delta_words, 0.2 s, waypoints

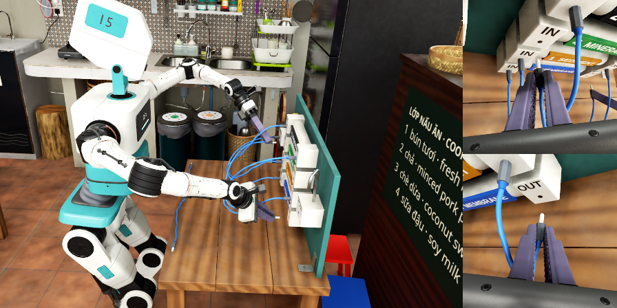R 172 808 1152, 59 67 45, -3 57 -82, 12. L 175 649 1460, 57 69 -45, 3 -56 -83, 12. Base. Camera 885, 2 44 90, 100 -4 0

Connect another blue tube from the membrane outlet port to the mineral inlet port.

R right 7 down 7 away 5 ccw 1 close 12 L right 7 down 6 near 4 tipnear 1 cw 1 tipright 1 close 12 B500500500
